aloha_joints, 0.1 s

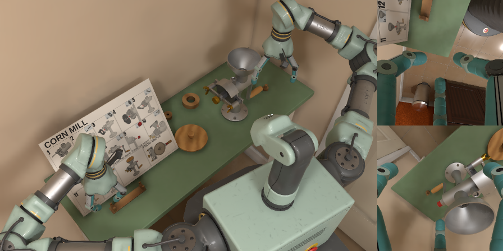R joints 103 59 -80 102 -132 139 139, 456 -347 319, 0 1 -100, 83 56 1, 129, tips 0 -72 147, 63 37 147, -63 37 147. L joints 84 66 -74 132 -127 124 -99, 357 300 210, -1 0 -100, -52 -85 1, 45, tips 0 30 146, 26 -15 147, -26 -15 147. Torso joints 384. Base. Camera -222 356 1227, 53 -31 -79, -49 -87 0
[1.468, 1.150, -1.287, 2.297, -2.225, 2.164, -1.726, 0.31, 0.000, 0.030, 0.146, 0.026, -0.015, 0.147, -0.026, -0.015, 0.147, 1.799, 1.028, -1.400, 1.783, -2.298, 2.424, 2.423, 0.91, 0.000, -0.072, 0.147, 0.063, 0.037, 0.147, -0.063, 0.037, 0.147, 0.384, 0.000, 0.000, 0.000]

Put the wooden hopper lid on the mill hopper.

[1.468, 1.150, -1.288, 2.295, -2.225, 2.164, -1.726, 0.31, 0.000, 0.030, 0.146, 0.027, -0.016, 0.147, -0.026, -0.016, 0.147, 1.792, 0.955, -1.384, 1.823, -2.260, 2.405, 2.372, 0.77, 0.000, -0.063, 0.147, 0.054, 0.032, 0.147, -0.054, 0.031, 0.147, 0.384, 0.000, 0.000, 0.000]
